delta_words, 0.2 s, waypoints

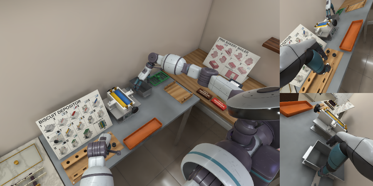R 69 1118 1147, -5 100 6, -76 1 -66, 118, tips 22 -8 152, 33 129 153, 9 130 155. L -151 1058 528, 0 100 0, 5 0 -100, 12, tips 22 -36 153, 23 -81 155, 9 -54 92. Base. Camera 2052, 3 73 68, 100 -4 0

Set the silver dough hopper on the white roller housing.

R left 17 down 3 away 22 tipaway 4 tipleft 3 open 1t500496500i500500500m500500500 L right 1 down 1 near 1 tipaway 0 open 1t500501500i500500499m500500500 B500500500
